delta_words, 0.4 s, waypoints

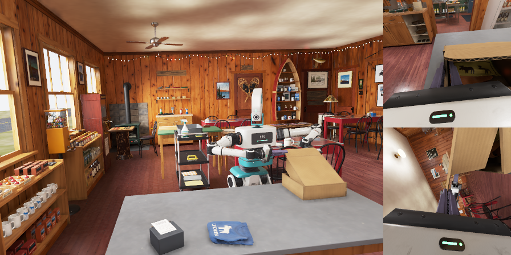R 649 434 1741, 99 0 13, -6 88 48, 2. L 900 530 1707, 12 44 -89, -98 -6 -16, 16. Base. Camera 672, 0 13 99, 100 4 0

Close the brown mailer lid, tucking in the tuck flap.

R right 0 tipaway 0 open 1 L left 2 up 7 away 16 B500500500
